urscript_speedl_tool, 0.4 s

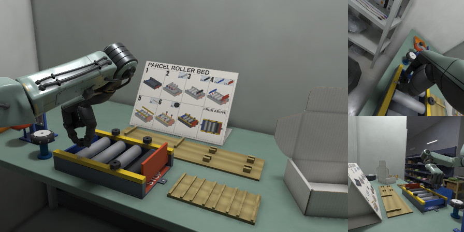R -241 351 707, 0 100 0, -89 0 46, 12, tips 20 34 149, 21 75 150, 8 54 76, -13 52 68. Camera 1283, 2 35 93, 100 -6 0

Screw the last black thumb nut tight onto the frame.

speedl(in_tool([0.024, -0.008, 0.031, 0.00, 0.01, -0.03]), a=5)
rq_move(255)
set_thumb([0.000, 0.000, 0.000])
set_index([0.000, 0.000, 0.000])
set_middle([0.000, 0.000, 0.000])
set_ring([0.000, 0.000, 0.000])
